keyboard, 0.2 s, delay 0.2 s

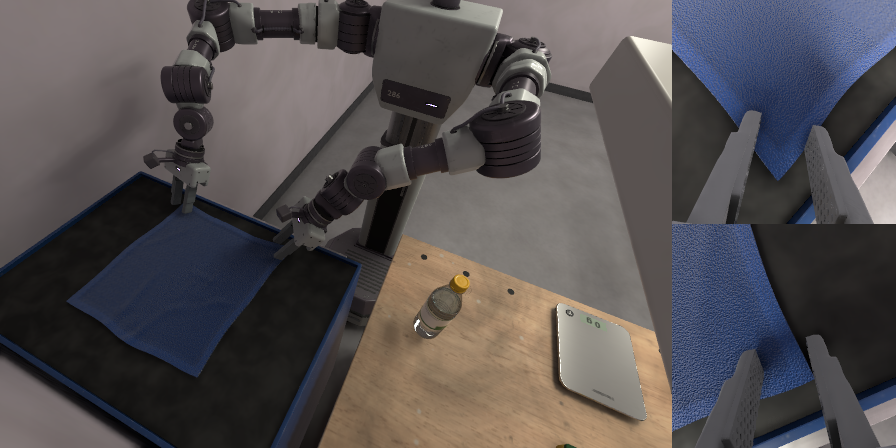R -348 602 540, -27 89 -36, -80 0 60, 35. L -89 600 424, -62 77 -11, -17 0 98, 36. Camera 613, 7 76 65, 100 -9 0

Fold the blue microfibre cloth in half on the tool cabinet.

L> f1
